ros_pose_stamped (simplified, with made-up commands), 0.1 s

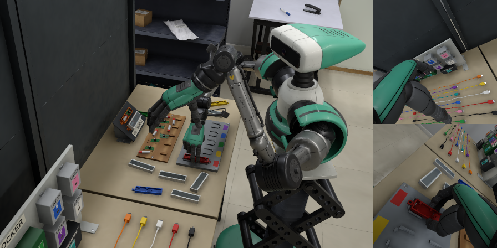R 371 -62 869, 0 3 -100, 26 96 3, 22, tips 16 27 124, 24 64 126, 7 64 125, -10 43 56, -22 42 51. L 480 366 1332, 0 0 -100, -100 0 0, 96, tips 15 12 123, 21 -106 124, 4 -106 125, -13 -107 122, -28 -104 102. Base. Camera 519 1239 1946, -6 -82 -57, -100 4 6
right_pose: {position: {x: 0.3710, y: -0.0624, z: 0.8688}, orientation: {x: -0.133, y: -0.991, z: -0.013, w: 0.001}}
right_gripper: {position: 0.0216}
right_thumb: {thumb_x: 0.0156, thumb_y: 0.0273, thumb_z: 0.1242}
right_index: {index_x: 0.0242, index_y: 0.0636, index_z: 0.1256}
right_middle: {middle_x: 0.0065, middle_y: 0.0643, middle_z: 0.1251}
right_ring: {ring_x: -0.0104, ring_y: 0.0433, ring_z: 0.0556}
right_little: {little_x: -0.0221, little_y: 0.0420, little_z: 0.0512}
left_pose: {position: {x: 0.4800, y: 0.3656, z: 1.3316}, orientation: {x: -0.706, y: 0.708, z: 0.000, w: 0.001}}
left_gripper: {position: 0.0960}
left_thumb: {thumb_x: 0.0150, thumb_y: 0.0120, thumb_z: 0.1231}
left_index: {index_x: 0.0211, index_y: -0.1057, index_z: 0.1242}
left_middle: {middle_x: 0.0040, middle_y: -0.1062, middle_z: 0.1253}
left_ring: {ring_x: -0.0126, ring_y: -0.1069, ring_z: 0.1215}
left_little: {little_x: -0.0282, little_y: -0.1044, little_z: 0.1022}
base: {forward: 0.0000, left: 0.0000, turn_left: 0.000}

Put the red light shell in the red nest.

right_pose: {position: {x: 0.3712, y: -0.0626, z: 0.8669}, orientation: {x: -0.133, y: -0.991, z: -0.013, w: 0.001}}
right_gripper: {position: 0.0239}
right_thumb: {thumb_x: 0.0155, thumb_y: 0.0259, thumb_z: 0.1244}
right_index: {index_x: 0.0242, index_y: 0.0648, index_z: 0.1258}
right_middle: {middle_x: 0.0066, middle_y: 0.0654, middle_z: 0.1252}
right_ring: {ring_x: -0.0106, ring_y: 0.0437, ring_z: 0.0553}
right_little: {little_x: -0.0217, little_y: 0.0420, little_z: 0.0513}
left_pose: {position: {x: 0.4801, y: 0.3658, z: 1.3317}, orientation: {x: -0.706, y: 0.708, z: 0.000, w: 0.001}}
